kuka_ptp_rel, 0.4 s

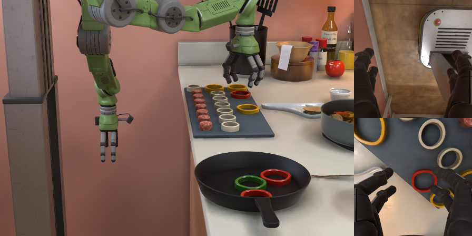R joints -33 26 40 34 43 -124 -62, 544 98 992, -1 -1 -100, -74 67 0, 65, tips 18 -40 146, 18 40 147, -18 40 147, -18 -40 146. L joints 87 -52 38 68 17 -63 20, 86 284 679, 0 0 -100, 0 -100 0, 126, tips 18 74 147, 18 -74 147, -18 -74 147, -18 74 147. Torso joints 829. Base. Camera 259 -1703 1455, 4 95 -31, 100 -4 0

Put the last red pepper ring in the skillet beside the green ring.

R: PTP_REL {A1 -3.03, A2 9.39, A3 -11.53, A4 -2.70, A5 -4.42, A6 7.16, A7 -2.48}
R: GRIP(65.2)
L: PTP_REL {A1 0.05, A2 -0.06, A3 0.04, A4 0.00, A5 0.00, A6 0.04, A7 -0.07}
